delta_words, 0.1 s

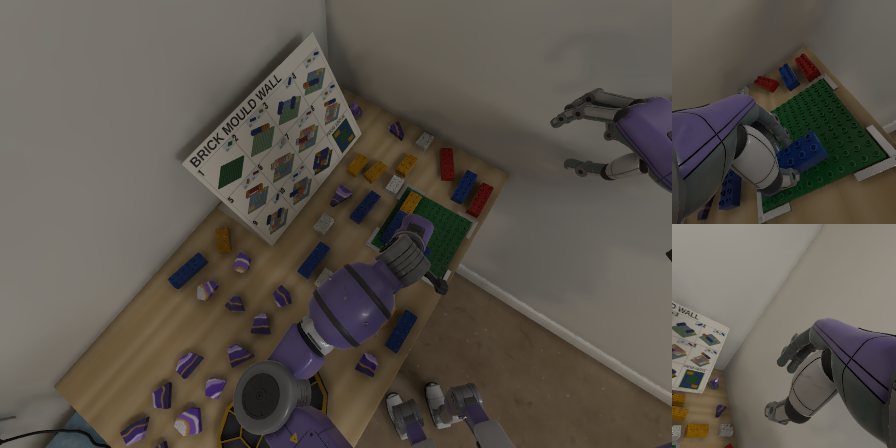R 318 371 259, -25 82 52, -35 -57 74, 48, tips 15 15 124, 24 78 125, 6 78 125, -10 40 66. L 160 701 209, -1 100 0, -49 0 -87, 25, tips 15 -26 124, 24 -66 125, 6 -66 125, -10 -43 55. Base. Camera 769, -2 94 35, 100 2 0

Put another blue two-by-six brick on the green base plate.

R right 0 open 1t500500500i500499500m500500500r500500500 L right 14 down 25 cw 4 close 15t504465486i498518494m499517493r500500500 B500500500
